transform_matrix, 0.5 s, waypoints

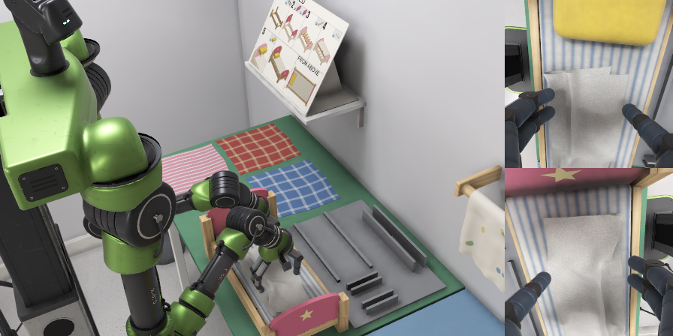R 408 -76 145, -1 0 -100, -100 1 1, 90, tips 0 -54 146, 12 53 147, -12 53 147. L 415 65 145, 0 0 -100, 100 -1 0, 78, tips 0 48 146, 12 -47 147, -12 -47 147. Base. Camera 4 -1011 1292, 29 74 -61, 90 -42 -8
right matrix: -0.008 -1.000 -0.009 0.408 -1.000 0.008 0.000 -0.076 0.000 0.009 -1.000 0.145; gripper: 0.090; thumb: 0.000 -0.054 0.146; index: 0.012 0.053 0.147; middle: -0.012 0.053 0.147
left matrix: 0.006 1.000 0.003 0.415 1.000 -0.006 0.004 0.065 0.004 0.003 -1.000 0.145; gripper: 0.078; thumb: 0.000 0.048 0.146; index: 0.012 -0.047 0.147; middle: -0.012 -0.047 0.147
base: 0.000 0.000 0.000

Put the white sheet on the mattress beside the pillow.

right matrix: -0.008 -1.000 -0.009 0.409 -1.000 0.008 0.000 -0.076 0.000 0.009 -1.000 0.144; index: 0.012 0.052 0.147
left matrix: 0.006 1.000 -0.001 0.499 1.000 -0.006 0.003 0.073 0.003 -0.001 -1.000 0.130; gripper: 0.079
